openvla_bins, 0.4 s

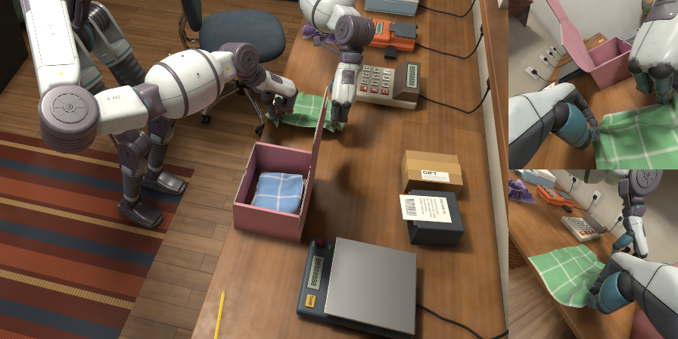R 69 -161 1373, -1 67 75, 99 -10 10, 0, tips 21 49 154, 25 68 156, 9 55 79. L 235 -145 1357, -5 66 75, 6 -75 66, 0, tips 22 -49 151, 25 -68 152, 9 -56 79. Base. Camera 1743, 0 -66 -75

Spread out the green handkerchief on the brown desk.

121 163 130 128 128 128 1 128 128 128 128 128 128 128 128 128 122 162 131 128 129 128 1 128 128 128 128 128 128 128 128 128 128 128 128
